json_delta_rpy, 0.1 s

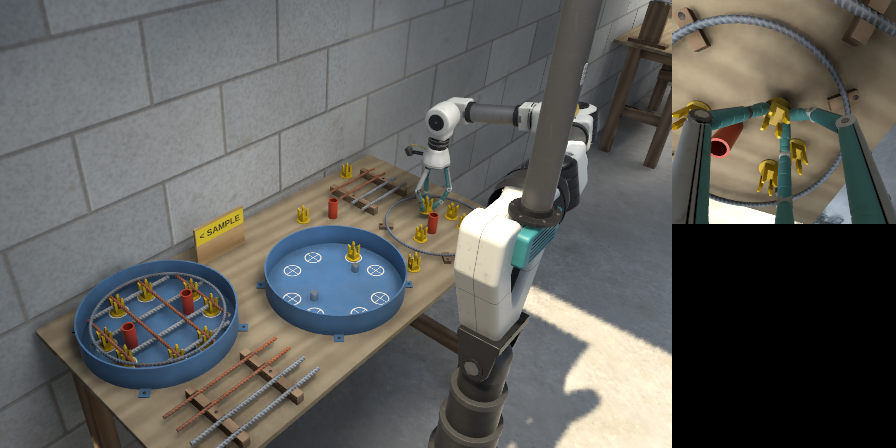R 469 -518 40, 0 0 -100, -14 -99 0, 17, tips 0 -27 200, 8 5 200, -7 6 200. Base. Camera -311 902 1073, 51 -64 -57, -76 -65 4

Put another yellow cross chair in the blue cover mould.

{"arm": {"position": {"x": -4.3, "y": 17.2, "z": 13.0}, "rotation": {"roll": 0.0, "pitch": 0.0, "yaw": 0.3}, "grip": 0.01}}
